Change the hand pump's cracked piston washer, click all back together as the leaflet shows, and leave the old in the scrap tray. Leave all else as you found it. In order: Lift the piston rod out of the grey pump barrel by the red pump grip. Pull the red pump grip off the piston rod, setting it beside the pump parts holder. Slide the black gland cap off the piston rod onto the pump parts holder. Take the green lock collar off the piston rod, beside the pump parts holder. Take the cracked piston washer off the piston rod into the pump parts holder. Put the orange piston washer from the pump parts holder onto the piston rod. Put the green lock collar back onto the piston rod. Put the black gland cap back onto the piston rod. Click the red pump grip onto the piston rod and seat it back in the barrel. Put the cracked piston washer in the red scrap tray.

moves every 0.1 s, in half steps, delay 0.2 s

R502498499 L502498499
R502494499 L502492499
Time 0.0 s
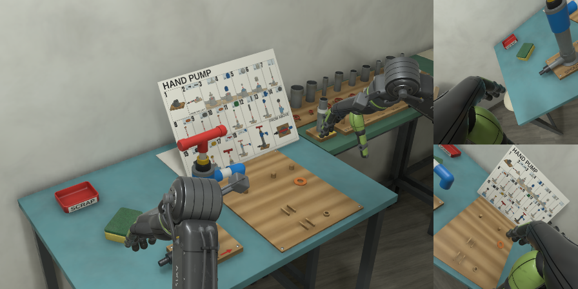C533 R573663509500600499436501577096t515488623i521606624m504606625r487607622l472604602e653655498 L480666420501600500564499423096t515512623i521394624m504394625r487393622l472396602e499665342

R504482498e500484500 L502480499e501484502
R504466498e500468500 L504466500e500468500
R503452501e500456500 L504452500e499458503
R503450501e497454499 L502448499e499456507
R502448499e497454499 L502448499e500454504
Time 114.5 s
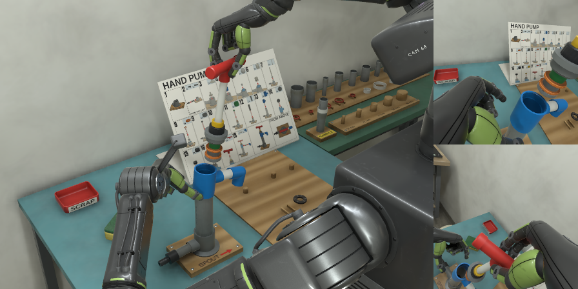C533 R503611495486598488411493545013t523531624i525562626m505555623r490543556l478542550e606578510 L488674485561570537552499415044t516493625i515413626m507457574r490460566l479461560e469666373

R493496495 L523500516
hold
R504498498
hold
hold
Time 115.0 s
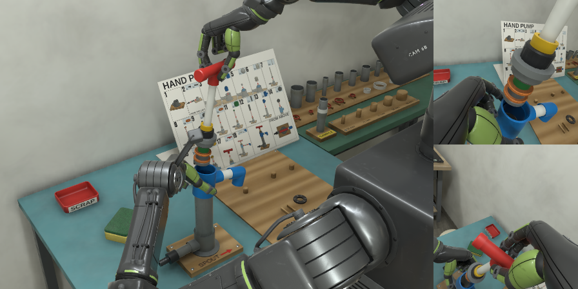C533 R500611494485598487411492545013t523531624i525562626m505555623r490543556l478542550e604578509 L493674489561570537552500415044t516493625i515413626m507457574r490460566l479461560e470668378

hold
hold
R505498502 L504496500
hold
L504498500
R504496500
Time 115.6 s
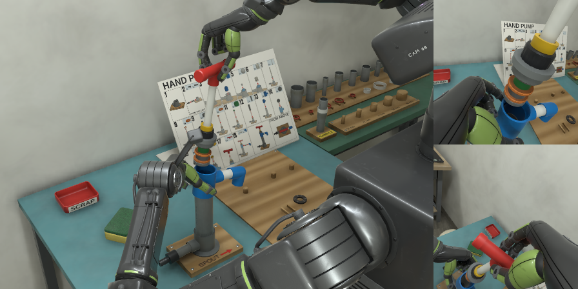C533 R500612494485598487411492545013t523531624i525562626m505555623r490543556l478542550e604578509 L493674489561570537552500415044t516493625i515413626m507457574r490460566l479461560e470668378

hold
hold
hold
Lt499496500i500503500
hold
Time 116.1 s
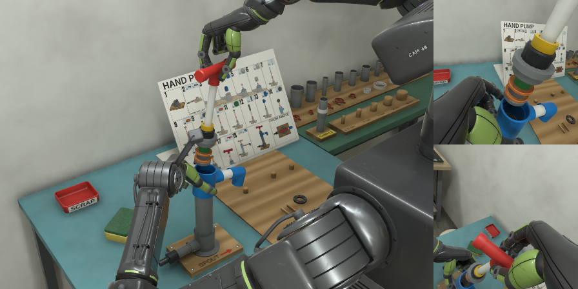C533 R501612494485598487411492545013t523531624i525562626m505555623r490543556l478542550e604578510 L493674489561570537552500415044t516493625i515413626m507457574r490460566l479461560e470668378

Li500503500
Lt500497500i500503500
Lt500497500i500504500
Lt500497500
Lt500497500i500504500
Lt500497500i500505500
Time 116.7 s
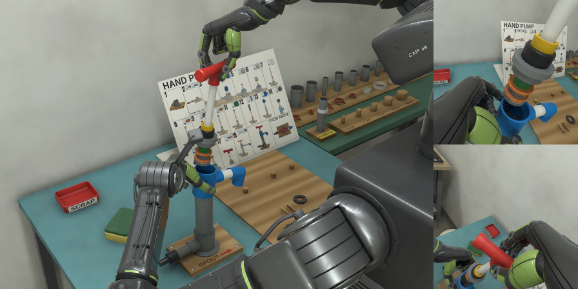C533 R501612494485598487411492545013t523531624i525562626m505555623r490543556l478542550e604578510 L493674489561570537552500415036t515488625i515418626m507457574r490460566l479461560e470668378

Lt500496500
Lt501501500i500506500
Li500506500
Lt500497499i500504499
Lt501487499i501511498m500500498r500499498l500500498
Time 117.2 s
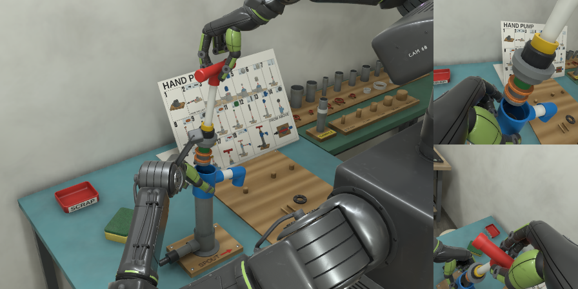C533 R501612494485598487411492545013t523531624i525562626m505555623r490543556l478542550e604578510 L493674489561570537552500415031t515486625i515424626m507457574r490460566l479461560e470668378

Lt501479497i502519496m500500497r500500497l501500497
R504498498500504500500 L504498498501500497500t502477496i503521495m500500497r500500497
R504498498497510499500 L501500497505500496500t502477495i503523494m500500497r500500497l501499497
R504500500495516498500 L501500497505500493500m500500497r500500497
R504500500492524497500 L501500497505500493500m500500497r500500497l500500498
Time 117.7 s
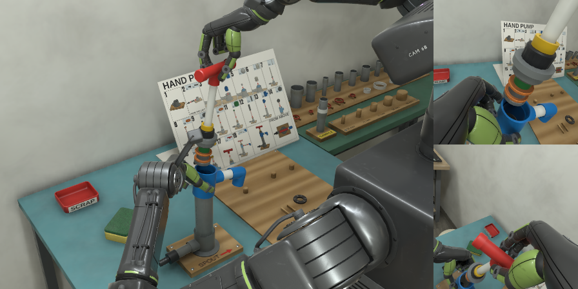C533 R501612494485598487413493548013t523531624i525562626m505555623r490543556l478542550e604577509 L493675488562568538552500415028t515484624i516426626m507457570r490460563l479460557e471669377

R504500500492528497500 L499502498505500493500t501478496m500500497r500500497l500500498
R504500498490530498500 L499502498505500493500
R502500499492526497500 L501500497504500494500m500500497r500499497l500499498
R503500501495518498500
R504498500497512499500
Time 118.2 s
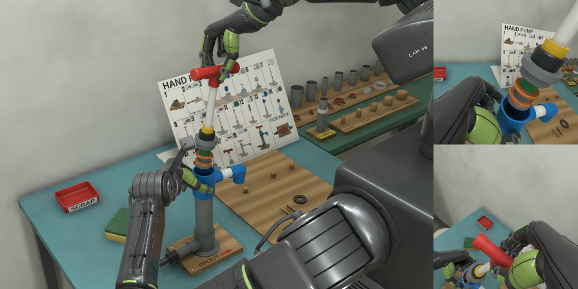C533 R501613494484597482427500568013t523531624i525562626m505555623r490543556l478542550e601574506 L493675488567562541552500415028t515484624i516426625m507457566r491460559l479460553e472670375

Lm500499498r499499498l500499498
hold
hold
R503504496 Lm500499499r500498499
R503512492e497500499
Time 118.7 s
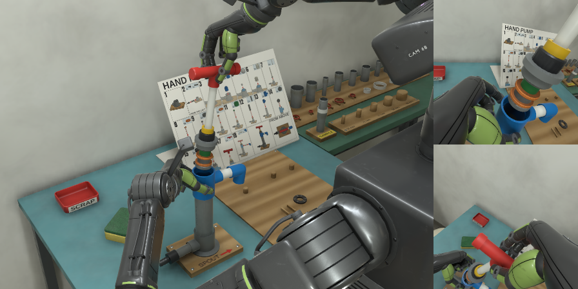C533 R501613494484597482431501572013t523531624i525562626m505555623r490543556l478542550e601573505 L493675488567562541552500415029t515484624i516426625m507456563r490458556l478458551e472670374

R504516494e498500501
R504512498498500501500e499502503
R504506500
hold
hold
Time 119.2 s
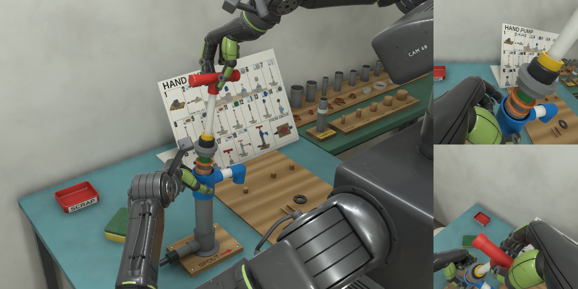C533 R501617493484597481430502572013t523531624i525562626m505555623r490543556l478542550e601573505 L493675488567562541552500415029t515484624i516426625m507455562r490457556l478458551e472670374

hold
hold
R503502501
R503506501
R505508502 Lt502477496
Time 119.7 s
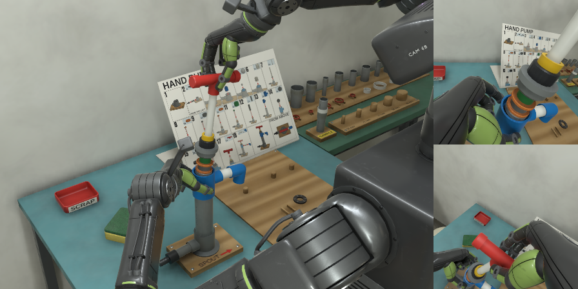C533 R501617493484597482430502572013t523531624i525562626m505555623r490543556l478542550e601574505 L493675488567562541552500415029t515484624i516426625m507455562r490457556l478458551e472670374

R505506502
R506504504
R508502503
R505504502
R504506498
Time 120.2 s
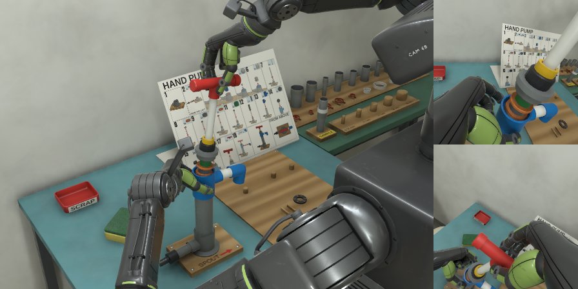C533 R501619493484597481430502572013t523531624i525562626m505555623r490543556l478542550e602574506 L493675488567562541552500415029t515484624i516426625m507455562r490457556l478458551e472670374

R504504498t500521493i497486495m500494496
hold
hold
R496500495503498496500
R486502489505498491500
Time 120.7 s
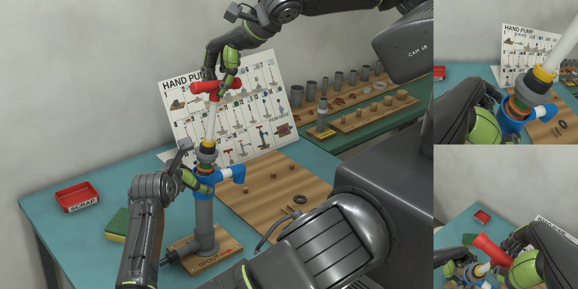C533 R501621493484597482430502572012t524531624i524562626m505555623r490543556l478542550e601575507 L493675488567562541552500415029t515484624i516426625m507455562r490457556l478458551e472670374

R480502485507498488500
R480502485508498489500
R485506487506498490500
R489508492505498491500
R496512495
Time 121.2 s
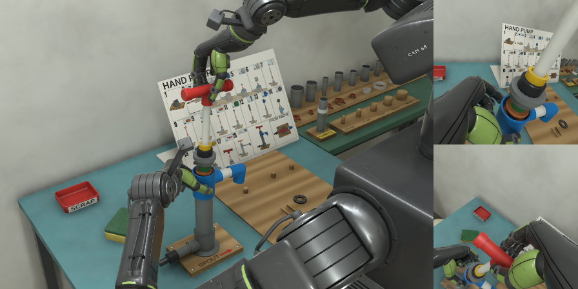C533 R496622490494599487429505570012t524531624i524562626m505555623r490543556l478542550e592574502 L493675488567562541552500415029t515484624i516426625m507455562r490457556l478458551e472670374

R501516497
R504518500
R504516500
R504508500e498498496
Re497496495
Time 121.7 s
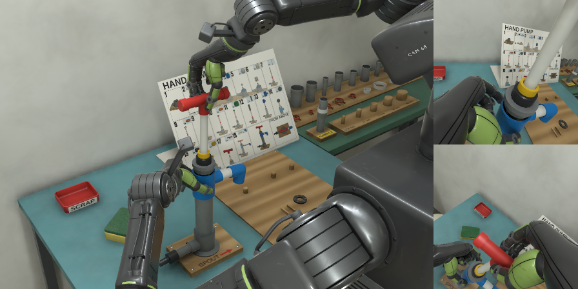C533 R495627490496599488429506570012t524531624i524562626m505555623r490543556l478542550e590576502 L493675488567562541552500415029t515484624i516426625m507455562r490457556l478458551e472670375

Lt503477495
hold
hold
hold
hold
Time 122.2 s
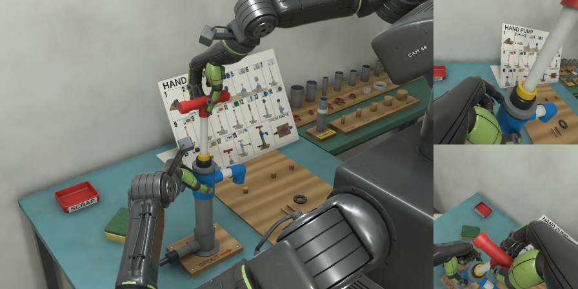C533 R495628490496599488429506570012t524531624i524562626m505555623r490543556l478542550e590575501 L493675488567562541552500415029t516484624i516426625m507455562r490457556l478458551e472670375

R504510498
R502522499
R503530501
R504534498
R504544498
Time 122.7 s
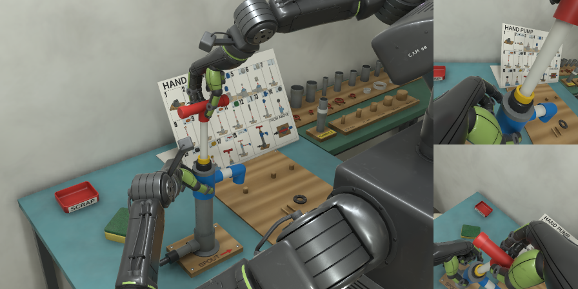C533 R495632490496599488429506570012t524531624i524562626m505555623r490543556l478542550e589577502 L493675488567562541552500415029t516484624i516426625m507455562r490457556l478458551e472670375

R502552499
R501548497
R501542497e487510500
R502532499t499520493m501494497
R504520498
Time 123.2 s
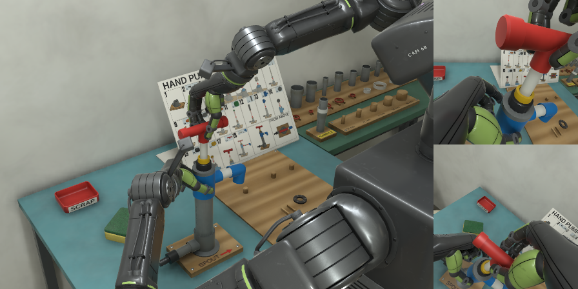C533 R494645489496599488429506570012t524531624i524562626m505555623r490543556l478542550e587581504 L493675488567562541552500415029t516484624i516426625m507455562r490457556l478458551e472670374

R504510500
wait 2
R504498498
Rt498515496i498489497m500495498 Lt500483497i501517496
Rt499505499i499496499m500498499 Lt500494499i500506499
Rt500499500i500501500m500501500 Lt500501500i500499500
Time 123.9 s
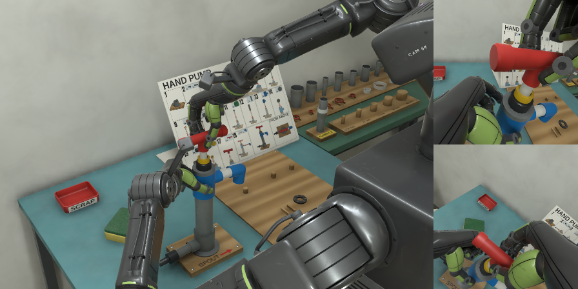C533 R495648489496599488429506570013t524531624i525562626m506555623r490543556l478542550e586581504 L493675488567562541552500415029t516484624i515426625m507455562r490457556l478458551e472670374

Rt500497500i500503500m500504500 Lt501503500i501497500
Rt500495499i500505499m500506500 Lt501505500i501495500
Rt495486500i500515499m500519502r500498503l500499503 Lt500508500i500490500m500501505r500502504l500502504
Rt493489500i499512499r500497504 Lt499504500i500492500m500502507l500501503
Rt493494500i499507499r500499505l501498506 Li500496500m500501508r500502507l501502506
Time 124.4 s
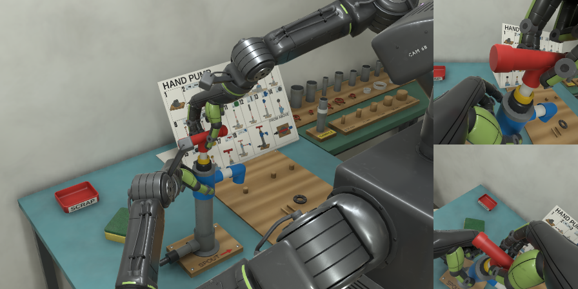C533 R495648489496599488429506570022t524527624i525566626m506560623r490543556l478542551e586582504 L493675488567562541552500415036t516489624i516421625m507455563r490457556l478458551e472670374

Rt495499500i499500500r500499503l500499503 Lt499499500m500500506r500500504
Rm501501500 Lm500500505r500500503l500500503
Rt498500500r500500502l500500502 L501498497r500500502l500500502
Rr500500502 L487498486t500499500r500500502l500500502
R503496501r500500502 L473498471i499500500r500500502
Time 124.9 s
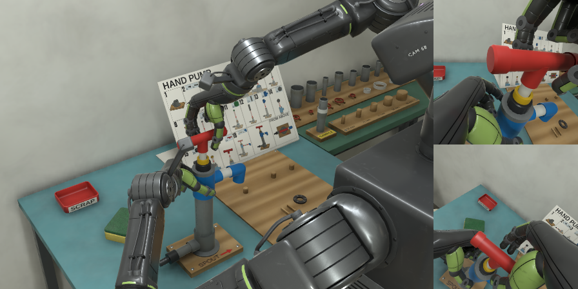C533 R495648489496599488429506570043t516518624i524576626m506575625r490540562l478540556e586582504 L493675488567562541552500415041t515491624i516415626m507457574r490459563l478460558e472670374

R502480499r500500502l501500502 L459498455r500500502
R504458498r500500502 L456500446
R513434496r500500502 L479506446499502503500r500501501
R527420496 L509516449496504506500
R554424492e547464495 L541526447495504509500
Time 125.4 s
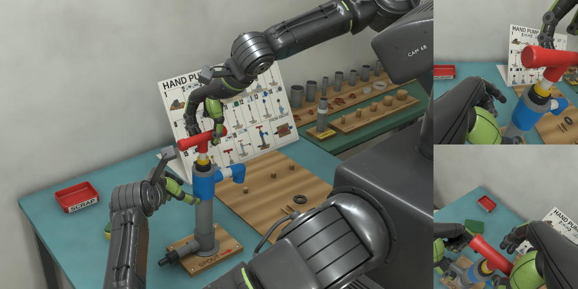C533 R495643489496599488429506570043t515518624i524576626m507575625r490540565l479539559e588579504 L483676478567562541552500415040t515491624i515415625m507457574r490459566l478461559e471665362

R577438485 L563534441494504510500
R583446483 L573536439494504510500
R576452483 L568536443494504510500
R559464489 L552528455495504507500
R540476492 L536518469495504504500
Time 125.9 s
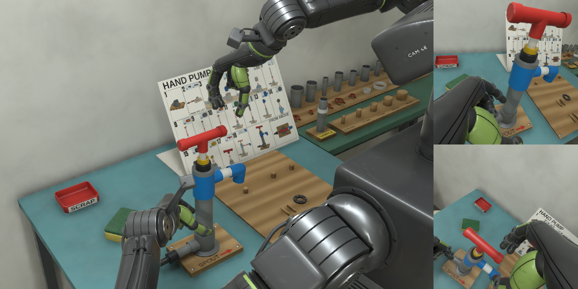C533 R511625486495599488429505570043t515518624i524575626m507575625r490540566l479540559e605571504 L496685462562569536550501413040t515491624i515415625m507457574r490460566l478461559e474660346

R521488497 L519510484
hold
hold
hold
hold
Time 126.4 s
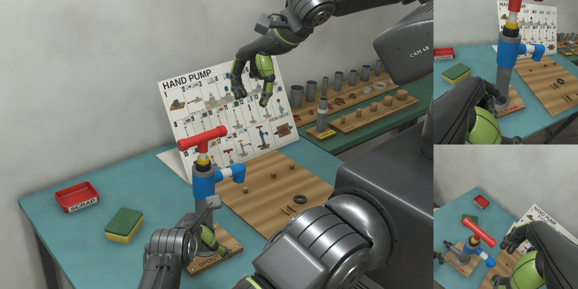C533 R518620484496599488429505570043t515518624i524575626m507575625r490540566l479540559e609570504 L502689456561572533548500412040t515491624i515415625m507457574r490460566l478461559e475659342

Lt500502500i500497500
Lt500509501i500490501
Lt500516500i500483499
Lt500518499i501484498
Lt500513498i501490498
hold
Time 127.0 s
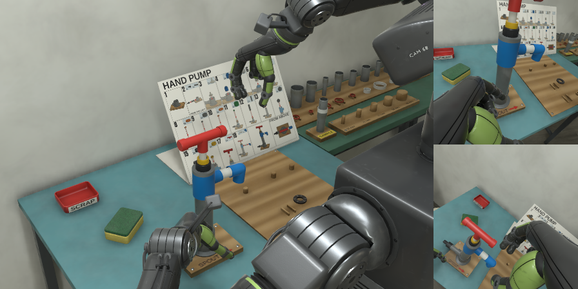C533 R518620484496599488429506570043t515518624i524575626m507575625r490540566l479540559e609570504 L502689456561572533548500412059t515503625i514402626m507457574r490460566l478461559e475659343

hold
hold
L520504508497498504500t500495501i500505501
L538512519495496509500t500489501i500511501
L558520534493494512500t500486501i500513501
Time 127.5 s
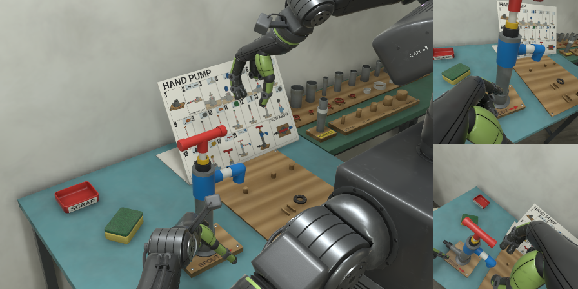C533 R518620484496599488429506570043t515518624i524575626m507575625r490540566l479540559e609570504 L503689456560573533548499412070t515511623i515396624m507457574r490460566l478461559e475661344

L573526545491492513500t500488498i500513494
L580528552490490516500t500489492i500513487
L581530559489490519500t500487484i500512483
L578530565490490516500t501490485i500503493
L571528570493492512500t500496491i500502494
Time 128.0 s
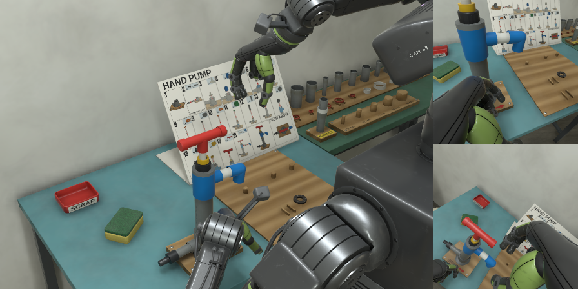C533 R518620484496599488429506570043t515518624i524575626m507575625r490540566l479540559e609570504 L522697469548583530555499416037t515490617i516420613m507457574r490460566l478461559e487685366

L563528576494494512500t499499499i500501500
L557528582495496509500t500496501i501506498m500500498r500500498l500500499e549522598
L548528586496498506500t500498500i500502500m499500500r500499500l501500500
L538526588497498504500t501494498i501505498m500500498r500499498l501500499
L532526591t500501498i500498499m500500501r500500501l500500501
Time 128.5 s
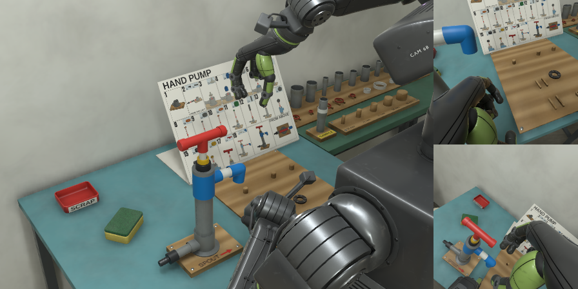C533 R518620485496599488429506570043t515518624i524575626m507575625r490540566l479540559e609570504 L538706490538588527559500419027t516483609i516424609m506457573r490460565l479461559e503694393

L530524594m500500501
L527524594
L526524592e528476573
L525524590e508462576
L524522582e494450576
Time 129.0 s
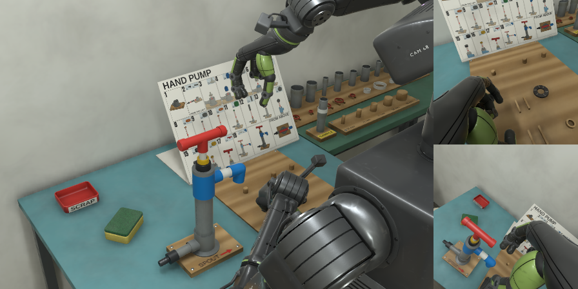C533 R518620485496599488429506570043t515518624i524575626m507575625r490540566l479540559e609570504 L547713516538589526559499419029t516483607i516423608m506457574r490460566l478461560e514691415

L516516561e491454560
L508508540e495466540
L502504519e496482520
hold
hold
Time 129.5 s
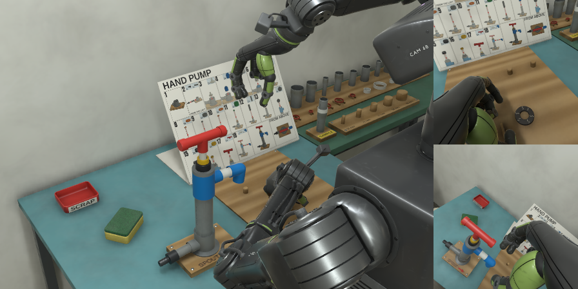C533 R518621485496599488429506570043t515518624i524575626m507575625r490540566l479540559e609570504 L552717531537589527559500419029t516483607i516423608m506457574r490460566l478461560e513681429

hold
hold
hold
L496498497
hold
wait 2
